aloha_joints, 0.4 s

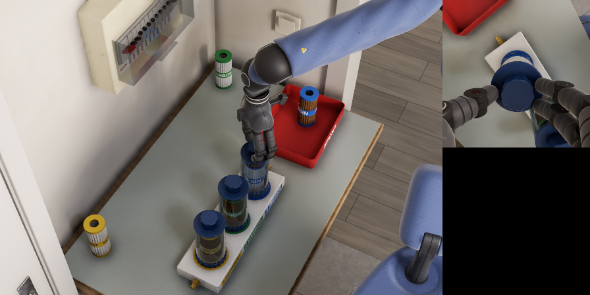R joints 140 22 -119 116 -63 37 11, 632 -35 1088, 0 0 -100, -98 17 -1, 46, tips 0 -35 176, 15 34 178, -15 34 178. Torso joints 560. Camera -287 648 2472, 54 -34 -77, -55 -84 -1
[2.437, 0.383, -2.071, 2.022, -1.101, 0.646, 0.196, 0.30, 0.000, -0.035, 0.176, 0.015, 0.034, 0.178, -0.015, 0.034, 0.178, 0.560]

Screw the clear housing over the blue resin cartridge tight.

[2.486, 0.360, -2.136, 2.033, -1.017, 0.659, -0.585, 0.30, 0.000, -0.035, 0.176, 0.015, 0.033, 0.178, -0.015, 0.034, 0.178, 0.561]
